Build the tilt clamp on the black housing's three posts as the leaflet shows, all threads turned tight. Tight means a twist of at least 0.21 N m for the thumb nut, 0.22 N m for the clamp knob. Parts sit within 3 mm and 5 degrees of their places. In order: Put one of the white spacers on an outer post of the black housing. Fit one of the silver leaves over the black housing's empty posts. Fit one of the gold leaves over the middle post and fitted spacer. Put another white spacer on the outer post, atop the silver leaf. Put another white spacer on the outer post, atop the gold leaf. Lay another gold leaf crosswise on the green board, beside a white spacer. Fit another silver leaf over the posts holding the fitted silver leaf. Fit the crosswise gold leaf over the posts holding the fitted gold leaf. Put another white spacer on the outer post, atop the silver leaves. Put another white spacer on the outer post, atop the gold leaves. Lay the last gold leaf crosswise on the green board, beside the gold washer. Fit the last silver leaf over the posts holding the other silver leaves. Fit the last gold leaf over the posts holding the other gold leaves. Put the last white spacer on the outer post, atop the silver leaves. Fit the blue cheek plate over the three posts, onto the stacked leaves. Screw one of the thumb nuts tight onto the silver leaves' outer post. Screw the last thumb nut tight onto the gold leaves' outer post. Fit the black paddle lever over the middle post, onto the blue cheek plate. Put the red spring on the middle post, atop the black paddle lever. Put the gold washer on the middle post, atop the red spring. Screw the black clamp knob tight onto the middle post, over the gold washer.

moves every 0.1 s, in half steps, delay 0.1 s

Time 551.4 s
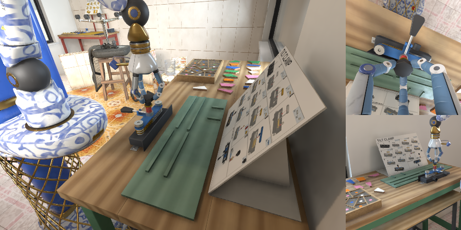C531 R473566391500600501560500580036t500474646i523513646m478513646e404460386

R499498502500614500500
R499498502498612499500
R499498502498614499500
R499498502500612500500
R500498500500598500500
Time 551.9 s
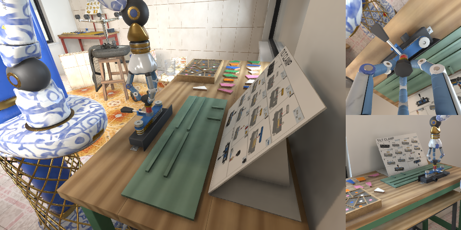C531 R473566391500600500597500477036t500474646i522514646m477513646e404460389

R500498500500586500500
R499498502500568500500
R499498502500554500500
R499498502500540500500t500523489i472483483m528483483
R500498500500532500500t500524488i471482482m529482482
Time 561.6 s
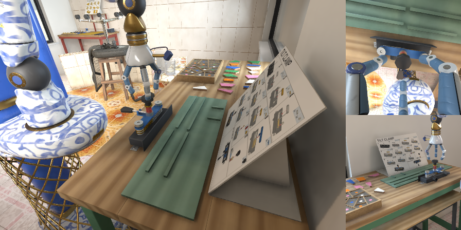C531 R472558391501600500431501427082t500450647i542524647m457524646e399458392

R437428504
R440434506
R456450505
R471470502
R487484501
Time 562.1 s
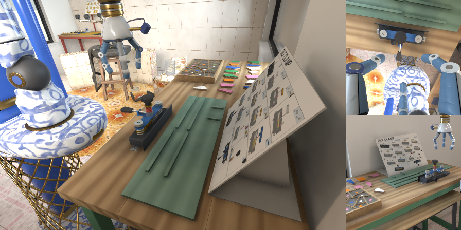C531 R457540393502600501431501427089t500448646i545526647m454526646e377457393

R496494500
hold
hold
hold
hold
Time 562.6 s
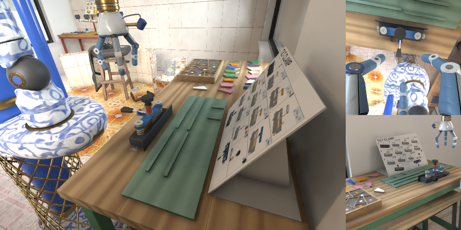C531 R456538393501600501431501427089t500448646i545526647m454526646e376457393

hold
hold
hold
hold
hold
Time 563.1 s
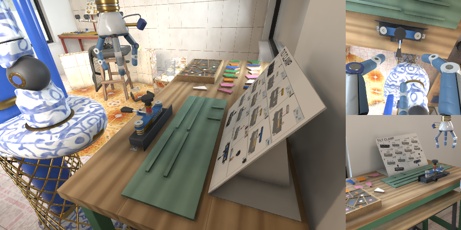C531 R456538393501600501431501427089t500448646i545526647m454526646e376457393

hold
hold
hold
hold
hold
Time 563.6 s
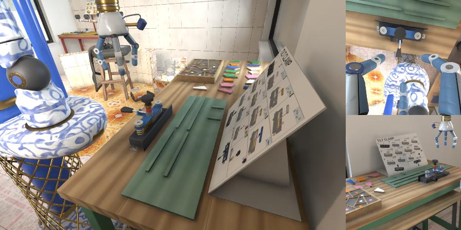C531 R456538393501600501431501427089t500448646i545526647m454526646e376457393

done
